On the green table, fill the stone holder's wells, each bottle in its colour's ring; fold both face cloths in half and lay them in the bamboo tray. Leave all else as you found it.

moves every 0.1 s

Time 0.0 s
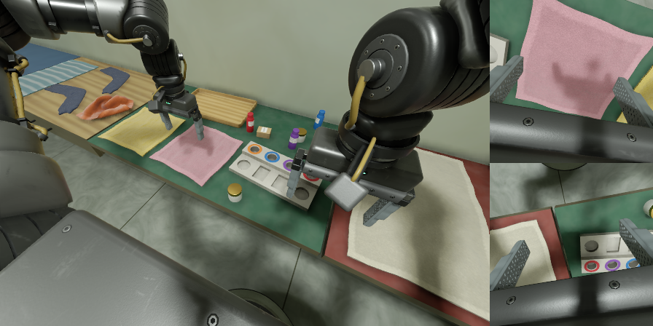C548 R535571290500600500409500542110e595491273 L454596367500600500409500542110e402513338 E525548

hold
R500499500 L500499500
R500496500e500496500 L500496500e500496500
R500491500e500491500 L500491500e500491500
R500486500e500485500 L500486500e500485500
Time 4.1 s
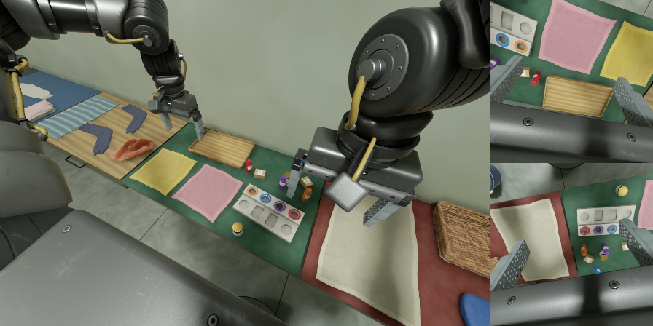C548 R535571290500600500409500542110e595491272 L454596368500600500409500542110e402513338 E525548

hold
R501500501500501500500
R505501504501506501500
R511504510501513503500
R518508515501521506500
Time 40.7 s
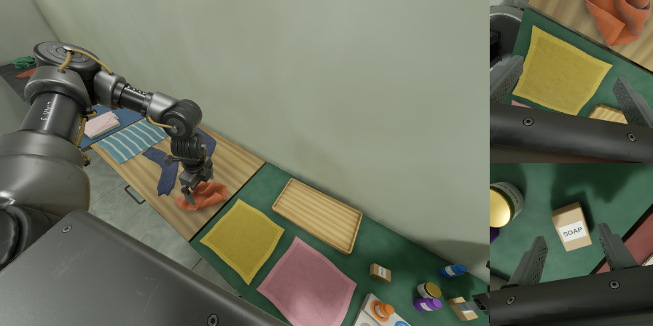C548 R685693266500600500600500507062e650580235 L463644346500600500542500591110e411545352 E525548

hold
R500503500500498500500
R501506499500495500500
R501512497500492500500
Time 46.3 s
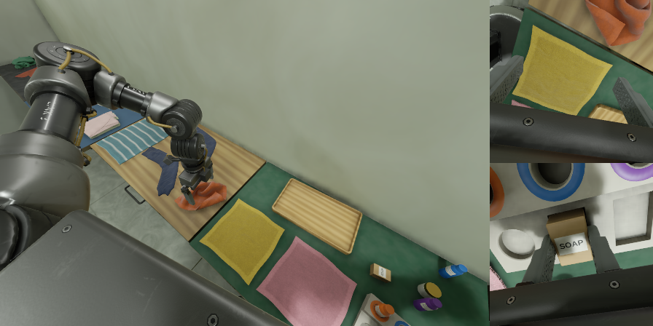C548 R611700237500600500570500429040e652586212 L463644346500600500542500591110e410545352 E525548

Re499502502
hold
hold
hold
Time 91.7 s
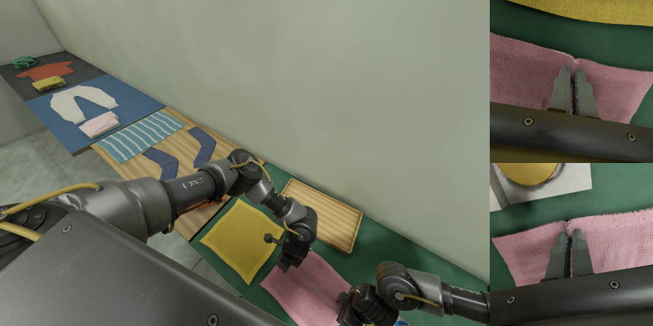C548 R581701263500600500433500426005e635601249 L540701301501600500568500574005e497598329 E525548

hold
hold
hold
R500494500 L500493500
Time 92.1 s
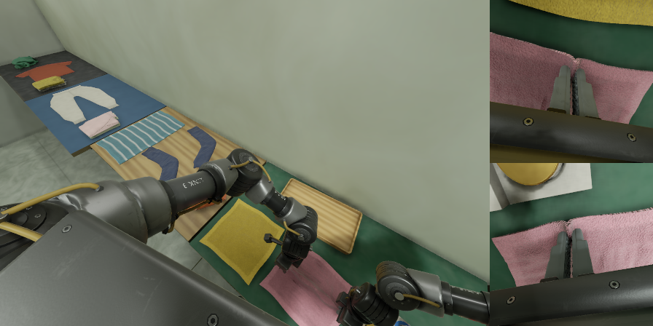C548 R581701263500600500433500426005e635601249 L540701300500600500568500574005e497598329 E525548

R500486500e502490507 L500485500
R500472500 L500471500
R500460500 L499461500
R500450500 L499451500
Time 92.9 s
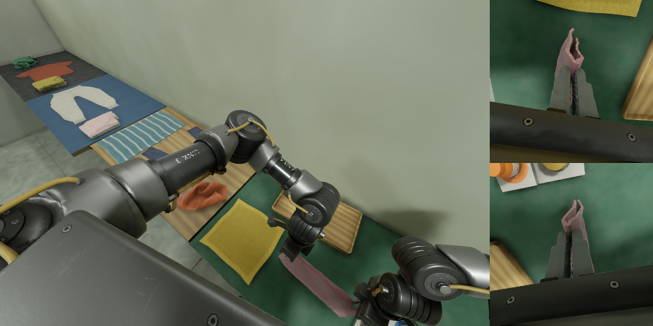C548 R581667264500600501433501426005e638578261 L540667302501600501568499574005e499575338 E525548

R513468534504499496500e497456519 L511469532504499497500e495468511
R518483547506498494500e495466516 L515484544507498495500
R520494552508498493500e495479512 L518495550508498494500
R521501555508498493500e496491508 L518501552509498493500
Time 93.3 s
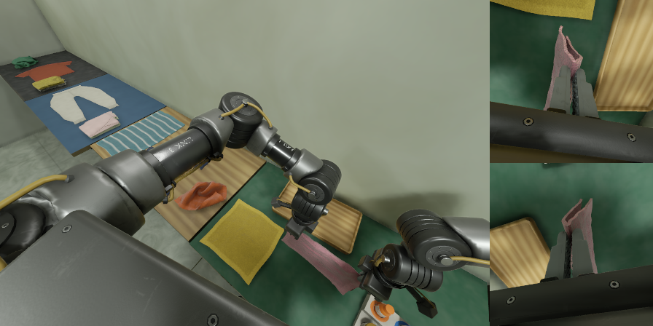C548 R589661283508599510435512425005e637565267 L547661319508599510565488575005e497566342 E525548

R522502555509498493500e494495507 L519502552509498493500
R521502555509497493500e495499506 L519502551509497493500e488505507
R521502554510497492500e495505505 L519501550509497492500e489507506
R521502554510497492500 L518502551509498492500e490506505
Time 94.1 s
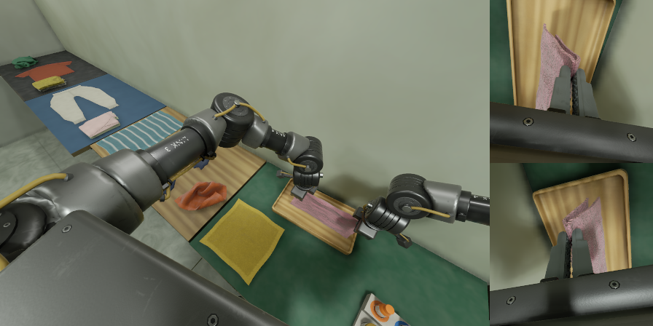C548 R606662326525591533445541428005e632565273 L561662359524591534555458572005e491568345 E525548

R520501554510497493500 L518501550509498492500
R519501551509497493500 L517501548509498493500
R518500547508498493500 L516501543508498493500
R513501534507499495500 L512500532506499495500
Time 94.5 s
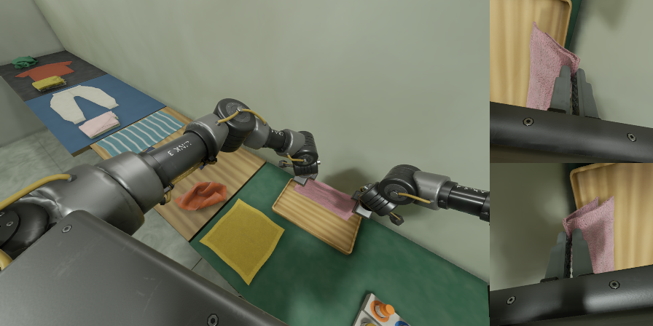C548 R613663345532584544451554431005e627568277 L568662378532584544549446568005e492571343 E525548

R508501522505499497500 L507501520504499496500
R504501510 L504500509503499498500
hold
hold
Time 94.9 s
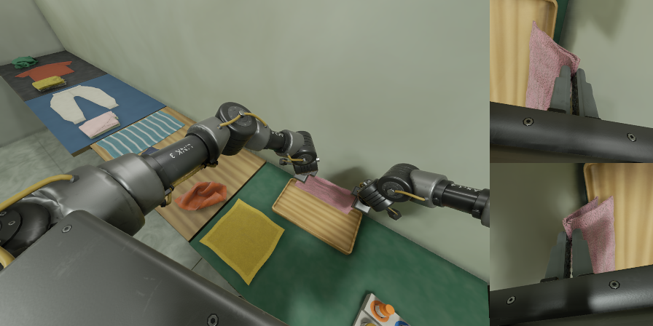C548 R615663350533582546453557433005e626569278 L569663382533582547547443567005e493573343 E525548

hold
hold
hold
R500506500 L500507500
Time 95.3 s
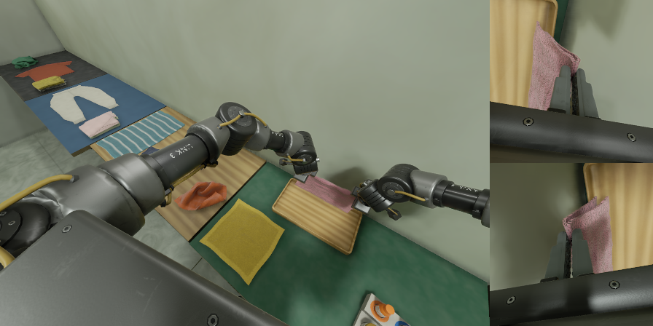C548 R615663349533582546453557433005e626569278 L569663382533582547547443567005e493573343 E525548

R500513500501500499500e496507502 L500514499
R499523499e493513503 L499524498
R498528497 L498529497
R493531491 L493532491
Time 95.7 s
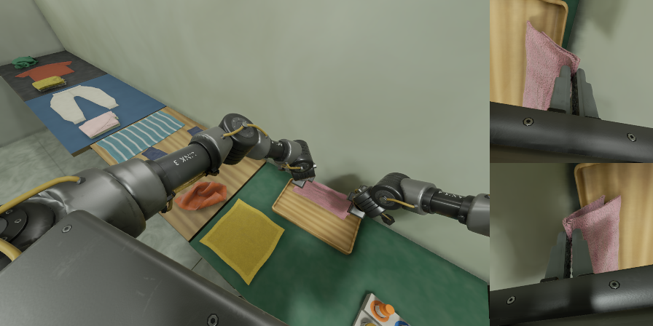C548 R614672349533582547453558433005e624574279 L569672381533582547547443567005e494579340 E525548

R489529485501500499500 L489530485501500499500
R486528480502500499500 L486527480e491515500
R485527478 L485527479502500498500e491514500
R485527478502500499500 L485527478
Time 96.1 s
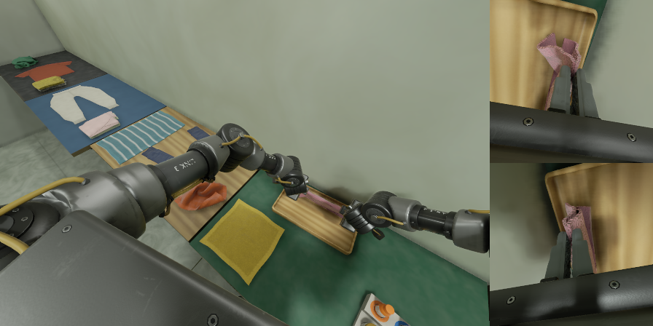C548 R609683341534581548453559434005e623582277 L564684373534580548546441566005e491586340 E525548

R485527479 L485528479501500499500
R485528480501500499500e492519497 L485527480501500499500e486523497
R485528479501500499500 L485527479502500499500e484525496
R485523480e495521493 L485523480
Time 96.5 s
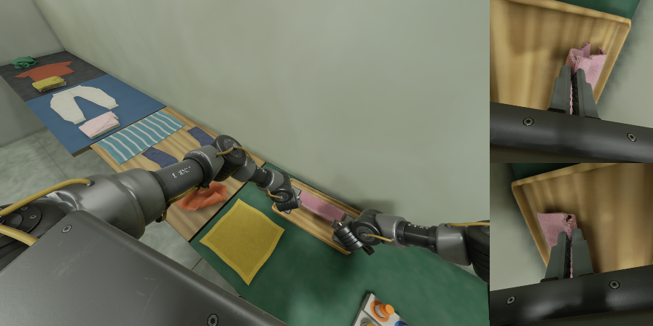C548 R603694333536579549454561435005e619590276 L558694365535579550546439565005e486594338 E525548

R486519480501500499500e499522488 L486519481501500499500
R489514483 L489514483
R492510486 L491509486
R495504492 L495505492
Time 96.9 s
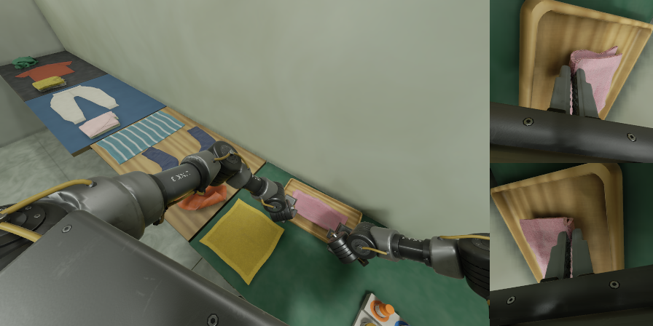C548 R599700327536579550455562436005e619597272 L553699359536579550545438564005e483599338 E525548

hold
hold
hold
hold
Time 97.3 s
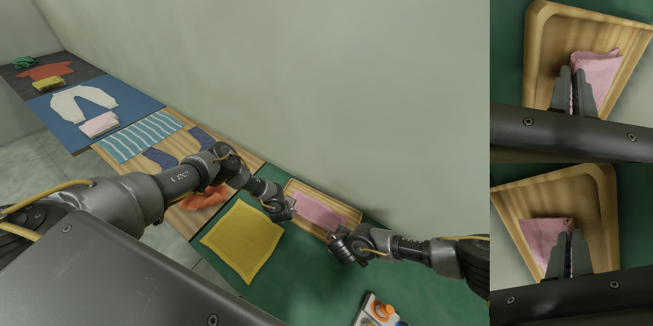C548 R599700326536579550455562436005e619598272 L553700359536579550545438565005e483599338 E525548

R500501500500500500517 L500500500500500500517
R500502500 L500501500
hold
R499499500 L499500499
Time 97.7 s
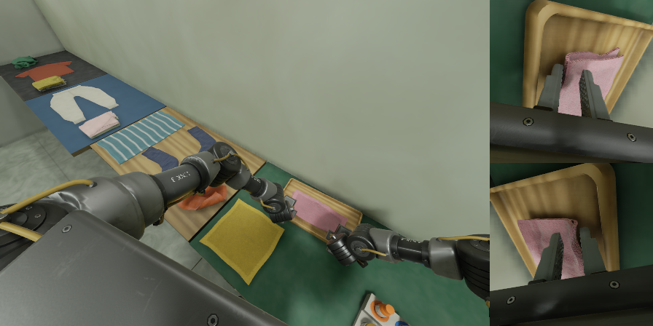C548 R599700327536579550455561436022e619598272 L553700359536579550545438565022e483599337 E525548

R498494497499500501500 L498494497499500501500
R496487494497500502500 L496487495497500502500
R494479491495500504500 L494479492495500504500
R492475490492500506500 L492475489492500506500
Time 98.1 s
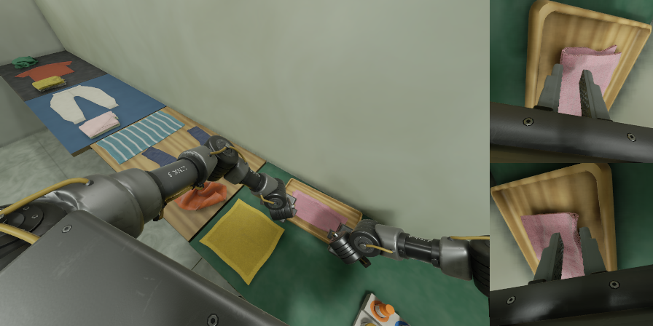C548 R597694324533582546452557433022e621596271 L551694356533582546548443567022e481596340 E525548

R494474491489500508500e512483499 L494473490489500508500e500478511
R495474493486500509500 L496474493486500510500e505475509
R496474496485500510500 L496474496485500511500
R493474495484500511500 L493473496484500511500
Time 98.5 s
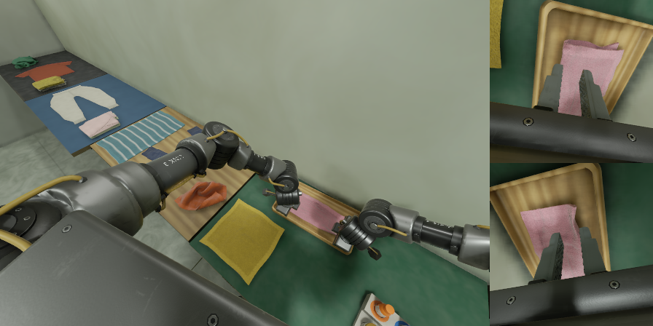C548 R595684322521593531447537424022e625589271 L549684354522593530554463576022e482587344 E525548

R485474494485500510500 L483473495485500510500
R475475492488501508500 L471475495488500509500
R462483490491501506500 L456483496491500507500
R453490489494501504500e477498521 L445491497494501505500
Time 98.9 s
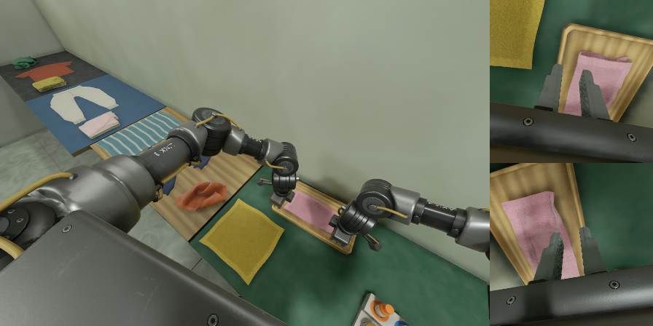C548 R584676318511598516443520420022e623583276 L536676352511598516557480580022e477580349 E525548

R448496489495501503500e470494527 L439496498495501503500
R448496489496501503500e466487530 L439498498496501503500
R449497489496501503500e466487528 L439498498496501503500
R449497488496501503500e465493524 L441497497496501503500
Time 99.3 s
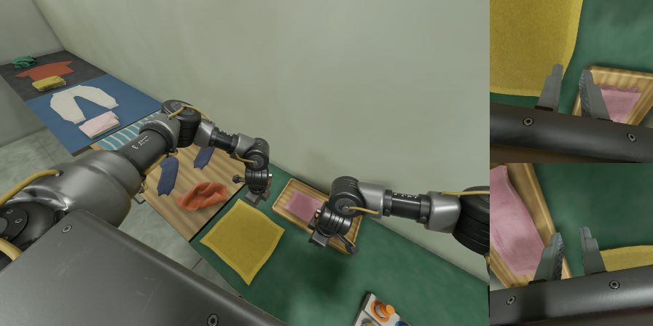C548 R564675314508599511441513420022e611580286 L513675351508599511559487580022e457578354 E525548

R449497487495501503500e462493523 L441496497495501503500
R449496488495501503500e463495520 L441496497495501504500
R450496489496500503500e462498517 L440497497496501504500
R450496489496501503500e461495516 L441497497496501503500
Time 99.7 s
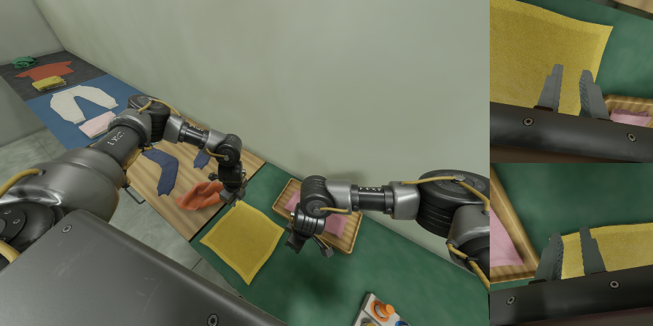C548 R543673309504600505440506420022e596578295 L489673350504600505560494579022e437574356 E525548

R453496489496501503500e462494514 L446497497496501503500
R459497490497501503500e467497510 L452497498496500503500
R470499492497500502500 L465498498497500502500
R481499495498500502500 L477498499498500501500
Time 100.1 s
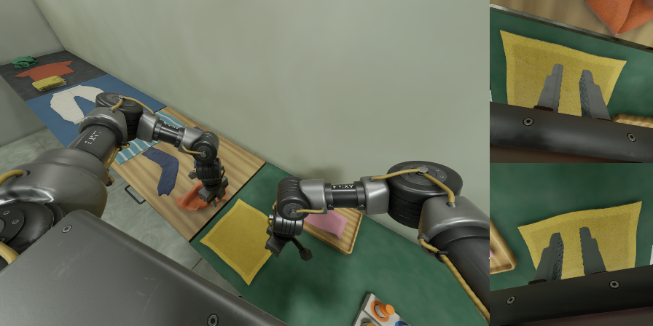C548 R529672306501600500439501421022e583577299 L472672349501600500561499579022e421572354 E525548

R491499498 L490499499
hold
hold
hold
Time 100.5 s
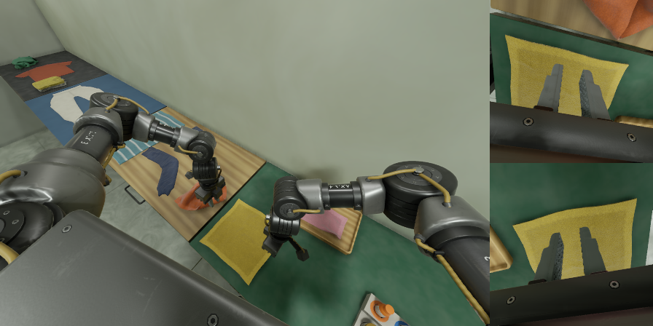C548 R527672305500600500439500421022e581577299 L470672349501600500561500579022e418571353 E525548

hold
R499506501500500500520 L503506499500500500520
R499514504 L506514498
R497528508 L512528495e519518501
R496539511 L516539494
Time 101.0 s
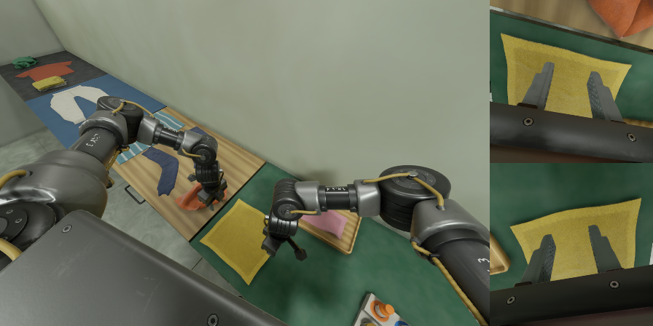C548 R527677307500600500439500421042e580581299 L473677349501600500561500579042e421575353 E525548

R493548512 L520549493
R494551512 L519551493
R496547509 L513547495
R498540504e487531487 L506539497501500500500
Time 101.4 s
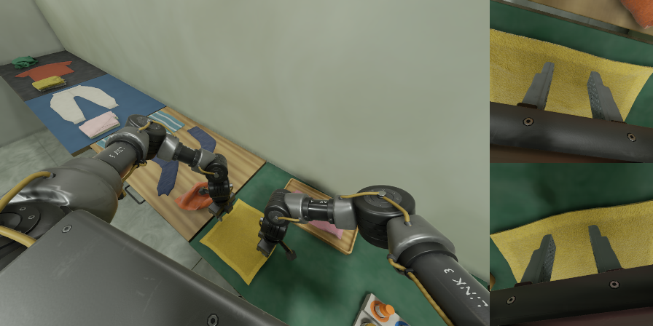C548 R524697311500600499439499421042e572593295 L479697346500600499561500579042e431588351 E525548

R499528501 L501528499
R499517499 L500517499
R500508500 L500508500
hold
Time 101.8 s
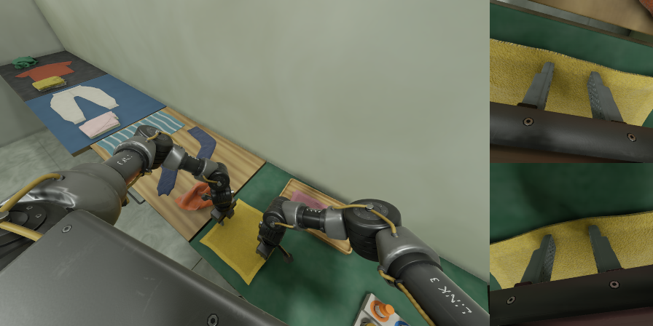C548 R524705312500600500439500421042e570600292 L480705346500600500561500579042e434594349 E525548

hold
R500502500500500500490 L500503500500500500490
R500503500500500500490 L500503500500500500490
R500503500500500500490 L500503500500500500490
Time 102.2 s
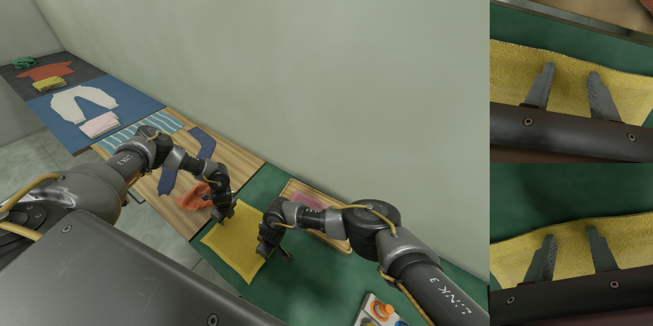C548 R524705312500600500439500421033e570600292 L480705346500600500561500579033e434594349 E525548

R501503500500500500490 L500503500500500500490
R501503500500500500490 L500503500499500500490
R501503500500500500490 L500503500499500500490
R501503500500500500490 L500503501500500500490
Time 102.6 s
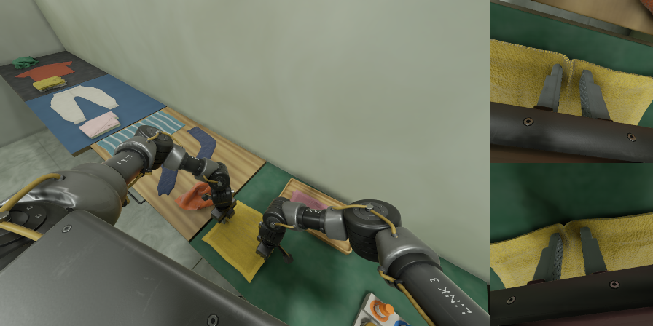C548 R524705312500600500439500421023e570600292 L480705346500600500561500579022e434594350 E525548

R501502500499500500490 L500503500500500500490
R501500501499500500490 L499500500500501500493
R501497501500500499490 L499497500500501500493
R501493500500500500493 L500494501e501494503
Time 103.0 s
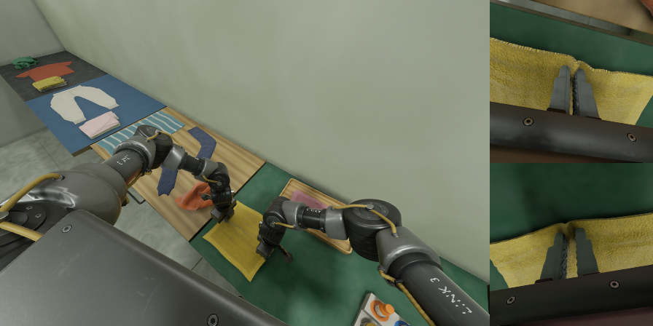C548 R524704312500600500439500421012e570600292 L480704346500600500561500579005e433594349 E525548

R501490500500500500494 L500491501
R501491500 L500491501
R500494500 L500494500
L500497500
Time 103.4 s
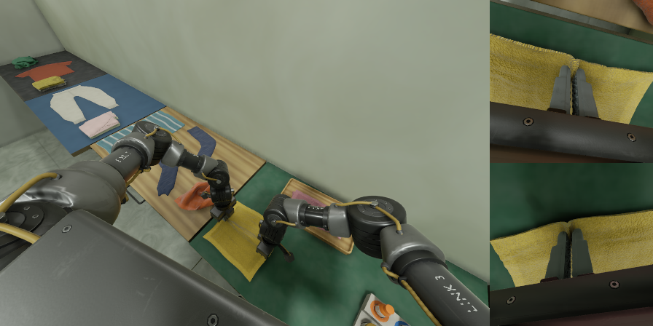C548 R524701312500600500439500421005e571598293 L480701346500600500561500579005e433591350 E525548

hold
hold
hold
R500493499 L500493500
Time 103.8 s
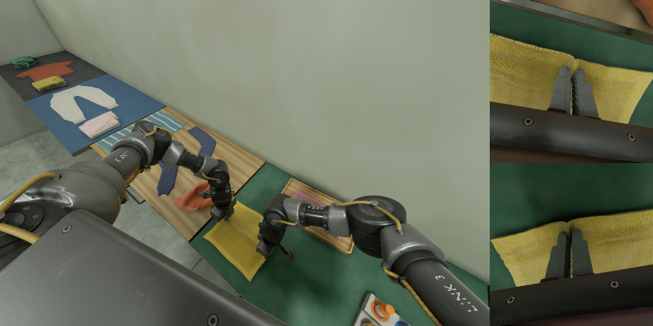C548 R524701312500600500439500421005e571598293 L480701346500600500561500579005e433591350 E525548

R500485499 L500485499
R500471500 L500471500
R500460500 L500460499
R500450500e511468512 L500450500e492467510
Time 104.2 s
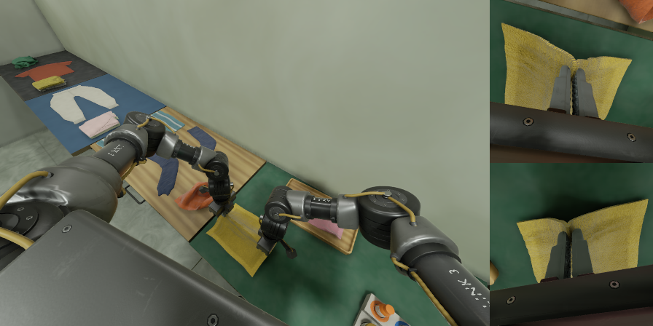C548 R524689311500600500439500421005e575592295 L480689346500600500561499579005e430585352 E525548

R501447499e510465512 L500447500
R502444501e509457513 L502444501
R506447502e508453512 L506446502
R519456508502500498500e514455508 L519456508502499499500
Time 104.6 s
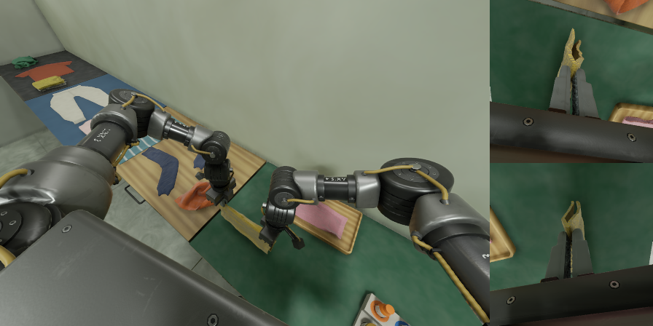C548 R526667312500600501439501421005e579576300 L481667347501600501561499579005e428571356 E525548

R534468515504500496500e519456504 L533468514504499497500
R547483521506500495500e526467499 L546484519506500496500
R553494524507500495500e527478496 L552494522507500495500
R554501524507499494500e531491492 L554501523508499495500
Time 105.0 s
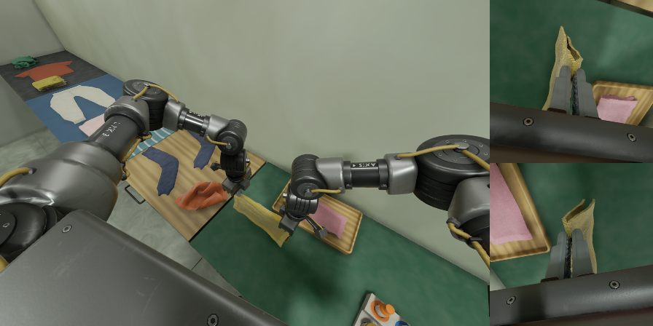C548 R543661320507599509440511421005e588562300 L499661354506599509560489579005e439565358 E525548

R553502524508499494500e529495491 L552502523508499494500
R553502524508499493500e531500489 L552502523508499494500
R552502523509499494500e530501488 L551502523508500493500
R552501524508499494500 L552501523509500493500
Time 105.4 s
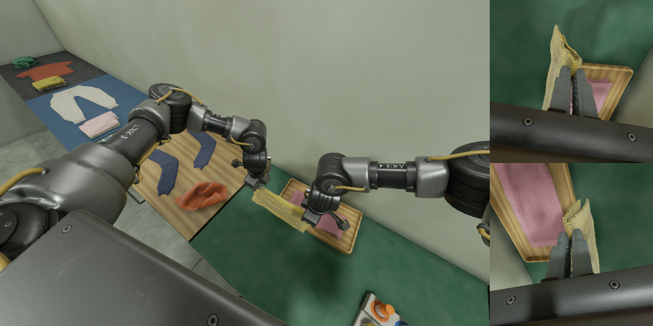C548 R564662330514597520442525422005e600562296 L519662363514597519558476578005e453568357 E525548

R554501524509500494500 L553501523509499493500
R553501524508500494500 L552501523509499494500
R553500524509499493500 L552501523509499494500
R553500524509499493500e520499488 L552501523509500494500
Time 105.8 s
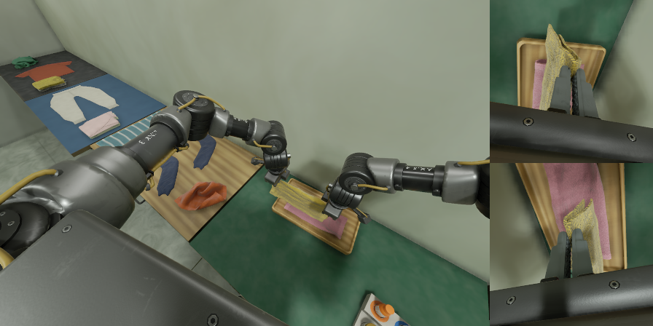C548 R585662339522593531446538425005e610562291 L540662372521593530555463575005e467571354 E525548

R552500524509499494500e519498488 L552501523509499493500
R553500524508500494500 L552500524509499493500
R552500523508499494500e521506485 L551501523509499494500
R549501522508499494500e522512483 L548501521508500494500
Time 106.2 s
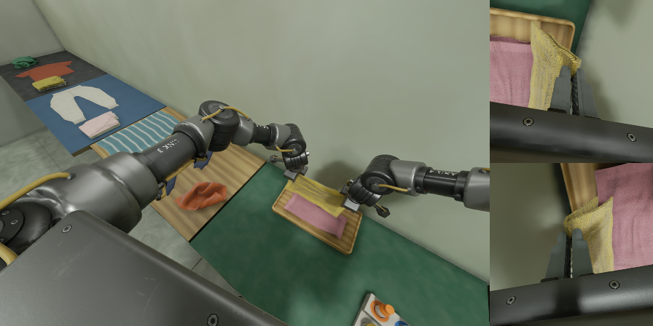C548 R606662349529587540450550429005e617562286 L561663381528587540551451571005e483574348 E525548

R545501520508499495500 L544501519508500494500
R534500515506500496500 L533500515506500496500
R521499510504500497500 L521500510504500497500
R508499505 L509500506
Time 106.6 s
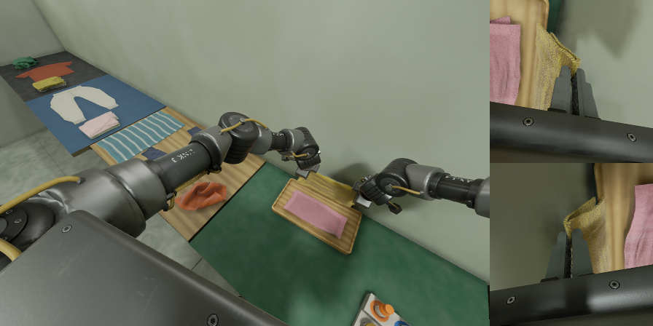C548 R618663354533582546453557433005e622565282 L572663387533583546548444567005e494578340 E525548

R502499502 L502500503
hold
L500500500501500500500
hold
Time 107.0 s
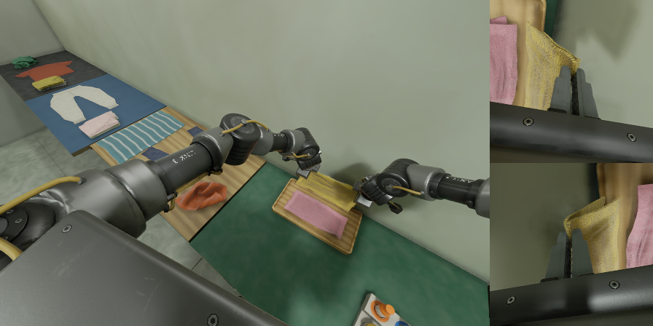C548 R619663355533582546453557433005e623565282 L573663387533582546548443567005e496578339 E525548

hold
hold
R499506500 L499506500
R499514500501500500500 L499514500501499499500
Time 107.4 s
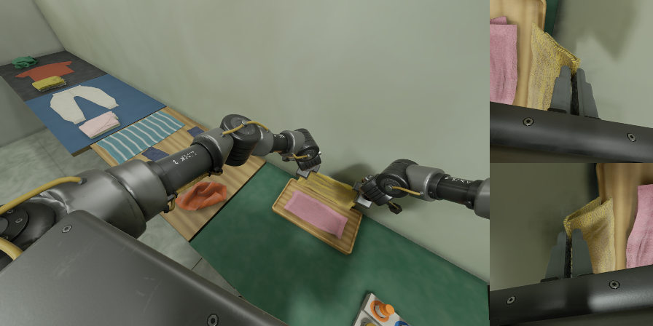C548 R619664355533582547453557433005e623566282 L573664387533582547548443567005e496579339 E525548

R499524498 L499523498
R498529496e498525496 L498528497
R494530491502500499500e499527494 L494530491502500499500
R490528485504500497500e499527493 L489528485503500498500
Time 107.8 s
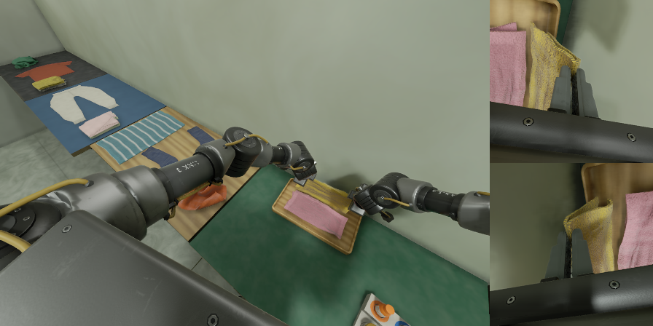C548 R617675352534581548453559434005e621574281 L571675384534581548547441566005e496586336 E525548

R486526480505500496500e499522493 L485526480504500497500
R484525478505500496500e498523493 L485525479505500496500
R484525479505500497500e500526489 L484526479505500496500
R485526479505500497500e500528488 L485526479505500496500
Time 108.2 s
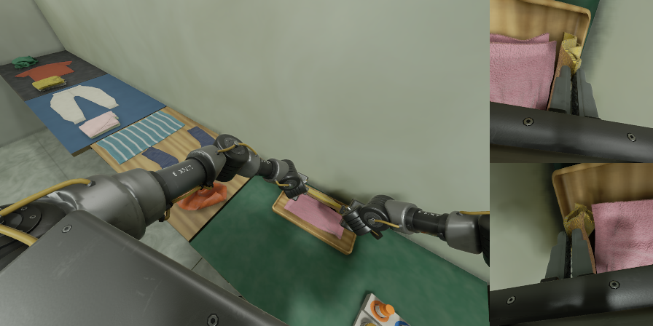C548 R611685344538576553456565438005e621584278 L566685377537576553544435562005e489593338 E525548

R486526479505500497500 L486525479505500497500e489516498
R486525479504499497500 L486525479505500497500e491516496
R485522479504500497500e494522492 L486522480504500497500e492514495
R486518481503500498500e497522489 L485520480
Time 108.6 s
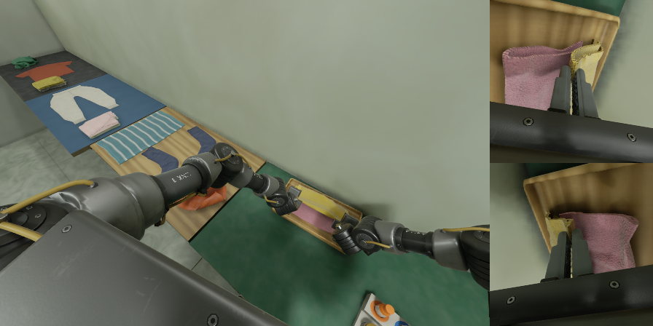C548 R605695336541571557459570442005e619593275 L560695368540571557541430558005e484599337 E525548

R488514483 L488513483501500499500
R492508487 L491509487
R495505492 L495504493
hold
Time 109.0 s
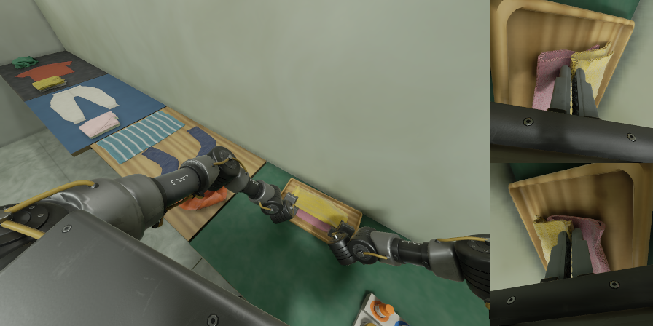C548 R602698332541571558459571442005e618598272 L557698364541571558541429558005e482602336 E525548

hold
hold
R500500500500500500518 L500500500500500500517
R500501500 L501501500
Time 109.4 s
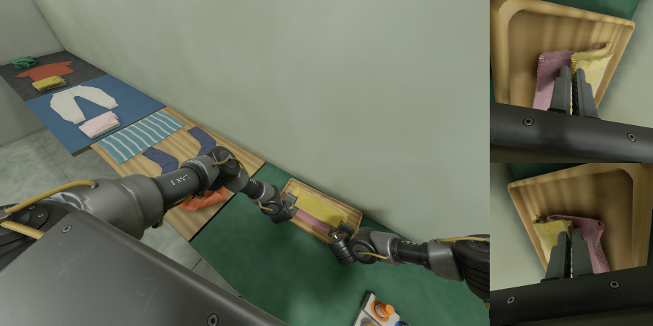C548 R602698332541571558459571442005e618598272 L557698364541571558541430558011e482602336 E525548

hold
R500500500 L500500499
R498495497499500500500 L498496497499500501500
R496489495498500501500 L496490495498500502500
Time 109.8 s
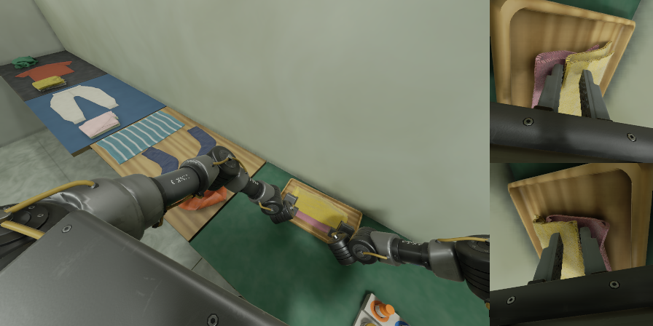C548 R602697331540571557459570442023e619598272 L556697363540572557541430559022e482602336 E525548

R494481492496500503500 L494481492496500503500
R493477490493500505500 L493475490494500504500
R493477490490500507500 L493476491490500507500
R494480493488500509500e511492494 L495480493487501509500e500483509
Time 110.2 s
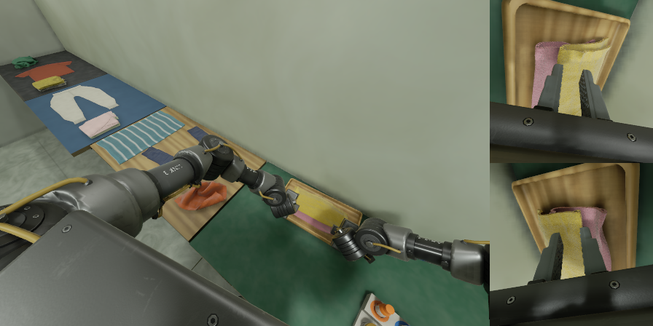C548 R599689328535580550454561435023e625596268 L554689360535580550546439565022e478597342 E525548

R496482495487500509500 L497483495486500510500e506483506
R498484497487500509500 L498484496487500509500e509484504
R498488497489500507500 L498488497490499507500
R499491498493501504500 L498491498493500505500
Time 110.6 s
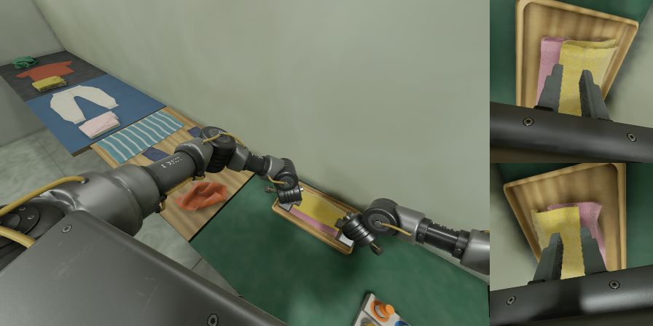C548 R598683326525590536448544427023e627591268 L553683358526589537551455573022e480591343 E525548

L499496498
R500499499499500501500
R500500500
hold
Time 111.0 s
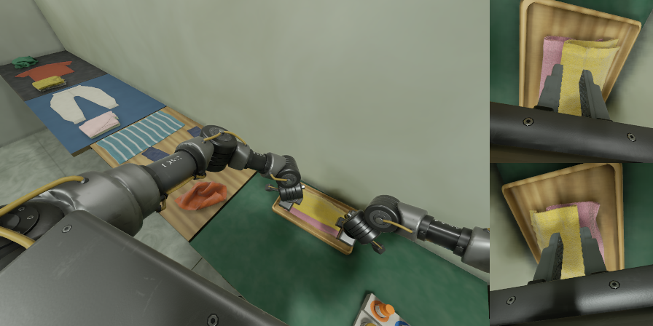C548 R598682326524591535448542426023e627590269 L553682358525591534553458574022e481590344 E525548

hold
R499495499498500501540 L499494499498500501540
R497487497496500503540 L498486497496500503540
R495473495492500505540 L496473495493499505540
